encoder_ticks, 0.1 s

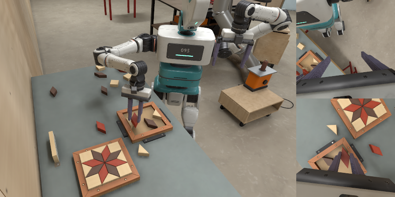R joints 90 44 -78 95 -98 97 60, 533 -234 949, 18 -4 -98, -19 -98 0, 35. L joints 157 43 -114 106 -39 102 -122, 316 198 1172, 0 0 -100, 0 100 0, 128. Torso joints 309. Base. Camera 1266 -131 1657, -79 -5 -62, -9 99 4
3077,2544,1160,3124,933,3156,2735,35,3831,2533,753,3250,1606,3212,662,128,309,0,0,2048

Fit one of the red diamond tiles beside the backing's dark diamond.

3084,2500,1137,3144,940,3150,2830,25,3832,2531,753,3247,1607,3213,662,128,308,0,0,2048
